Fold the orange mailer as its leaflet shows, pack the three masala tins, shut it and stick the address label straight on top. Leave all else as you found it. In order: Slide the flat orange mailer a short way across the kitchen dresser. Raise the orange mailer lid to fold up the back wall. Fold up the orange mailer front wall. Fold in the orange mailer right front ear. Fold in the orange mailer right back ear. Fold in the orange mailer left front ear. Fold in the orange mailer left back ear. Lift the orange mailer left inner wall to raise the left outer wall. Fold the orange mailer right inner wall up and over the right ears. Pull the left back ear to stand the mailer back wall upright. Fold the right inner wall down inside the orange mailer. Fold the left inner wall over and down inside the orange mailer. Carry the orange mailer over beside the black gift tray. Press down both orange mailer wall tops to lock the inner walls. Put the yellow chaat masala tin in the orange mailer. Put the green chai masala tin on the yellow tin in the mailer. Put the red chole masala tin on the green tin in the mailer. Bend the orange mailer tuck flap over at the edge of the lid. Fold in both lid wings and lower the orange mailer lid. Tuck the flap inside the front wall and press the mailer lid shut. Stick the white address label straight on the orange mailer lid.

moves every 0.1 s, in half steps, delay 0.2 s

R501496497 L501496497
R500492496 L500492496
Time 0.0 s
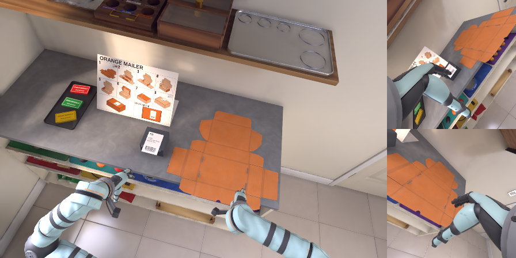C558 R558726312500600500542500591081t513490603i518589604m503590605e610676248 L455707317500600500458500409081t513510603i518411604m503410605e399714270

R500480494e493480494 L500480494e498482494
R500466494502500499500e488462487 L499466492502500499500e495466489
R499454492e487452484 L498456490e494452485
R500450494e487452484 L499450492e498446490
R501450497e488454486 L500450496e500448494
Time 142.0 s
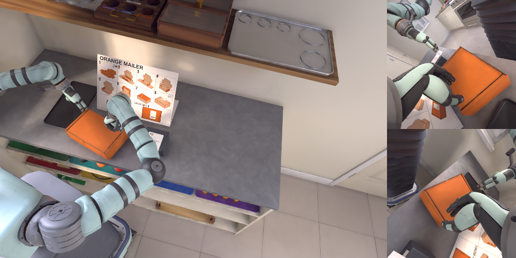C558 R433732390531595499407530522021t513523604i518556605m503556605e479695328 L380737422500600500412500548036t513485604i518437605m504436605e298690399

R539512463514450471500
R539512463515448472500
R541514462515448472500
R541514462516450470500
R541514462516450470500e522526448
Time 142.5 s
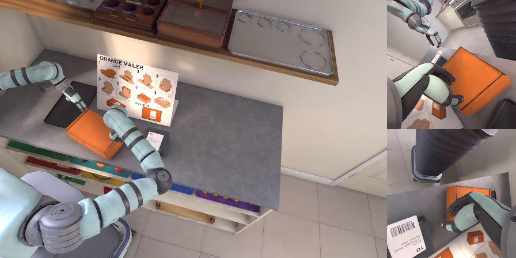C558 R444735382547582533418554483021t513522604i518556605m503556605e486696320 L380737422500600500412500548036t513485604i518437605m504436605e298690399

R541514462517448472500e521530440
R543514463517448472500e521526431
R543512463516450470500e519522425
R543516463516450470500
R544522465516448470500
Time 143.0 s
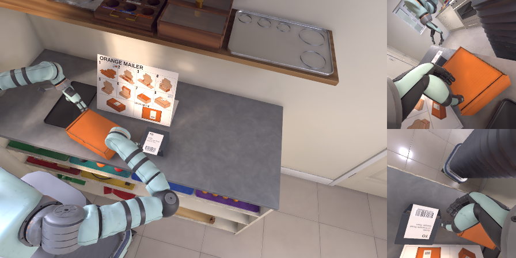C558 R455739373542561568452578460021t513522604i518556605m503556605e493703303 L380736422500600500412500548036t513485604i518437605m504436605e298691399

R542534470515450472500
R531560485510464481500
R519578499506480489500
R508554503
R501518502501498497500
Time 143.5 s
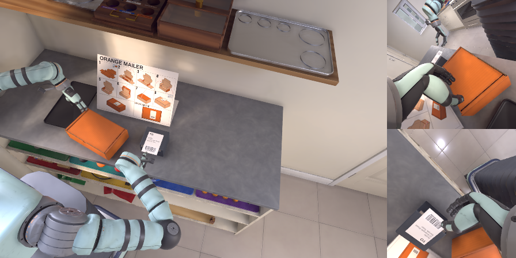C558 R465750367521543588488590458021t513522604i518556605m503556605e495708280 L380736421500600500412500548036t513485604i518437605m504436605e298691399

hold
hold
hold
R499496498
hold
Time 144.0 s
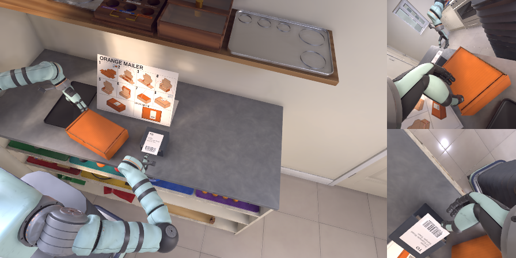C558 R466755368520542588491591459021t513522604i518556605m503556605e494712278 L380737422500600500412500548036t513485604i518437605m504436605e298690399

R499496498 L497496499
hold
R499496498
hold
L499498498
R501498508
R502502527
R506504541e488514533
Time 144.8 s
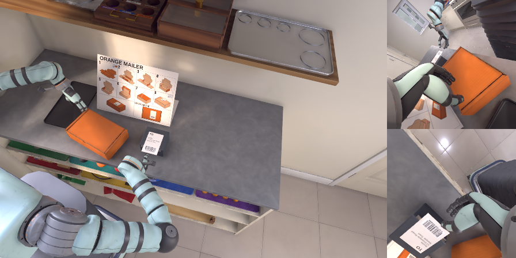C558 R466755368520542588491591459021t513522604i518556605m503556605e494712278 L380736422500600500412500548036t513485604i518437605m504436605e298690399

R509502544e488512535
R507498532
hold
hold
Rt500502500i500497500m500497500
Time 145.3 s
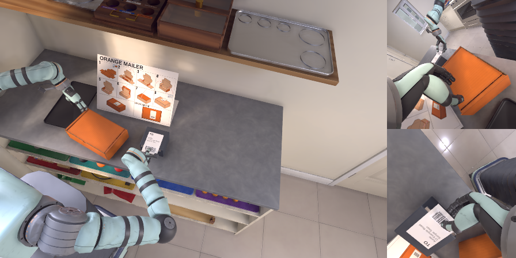C558 R468756378520542588491591459021t513522604i518556605m503556605e492714285 L380737422500600500412500548036t513485604i518437605m504436605e298690399

R499498498t500505500i500495500m500495500
Ri500494500m500495500
Rt500504500i500494500m500495500
Rt500504500i500494500m500495500
Rt500504500i500494500m500495500
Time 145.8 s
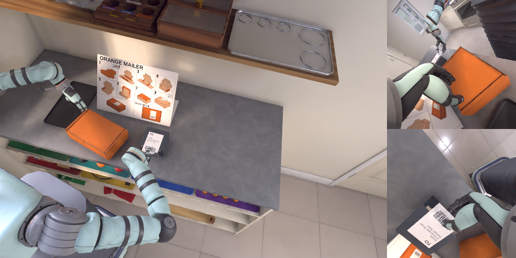C558 R468756378520542588491591459013t513526604i518552606m503552605e492714286 L380736422500600500412500548036t513485604i518437605m504436605e298690399

Rt500504500i500494500m500495500
Rt500504500i500495500m500495500
Rt500504500i500496499m500496500
Rt500501500m500499500
R498496496t501512496i499491497m501497498
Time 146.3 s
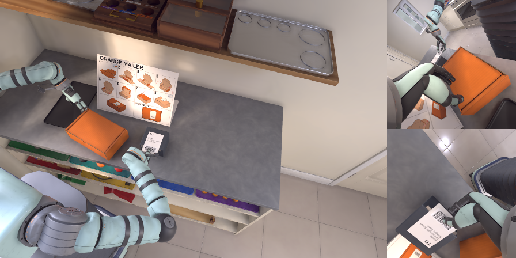C558 R468756378520542588491591459002t513531604i518545606m503545605e492714286 L380736422500600500412500548036t513485604i518437605m504436605e298690399

R497490482t503523489i498484492m501493495
R493482468t504530483i498479489m501490494
R490474461m500492495
R493468466t504529484m500491496
R492468471i498480489m500491495
